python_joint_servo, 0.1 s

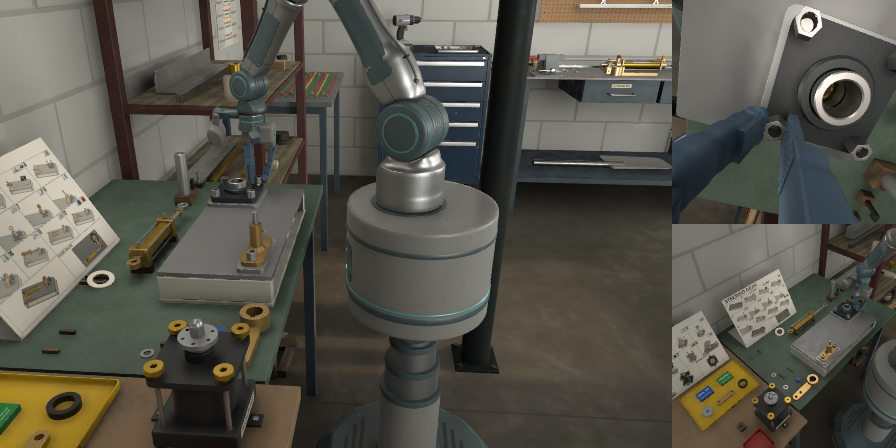R joints 27 27 120 2 33 60, 440 -201 931, 0 2 -100, 100 4 0, 18. Torso joints 207. Base. Camera 68 1198 1441, 10 -91 -41, -99 -11 0
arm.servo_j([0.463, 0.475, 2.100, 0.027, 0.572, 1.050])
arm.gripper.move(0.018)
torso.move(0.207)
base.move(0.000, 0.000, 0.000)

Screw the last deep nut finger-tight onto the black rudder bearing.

arm.servo_j([0.464, 0.480, 2.094, 0.006, 0.579, 1.564])
arm.gripper.move(0.000)
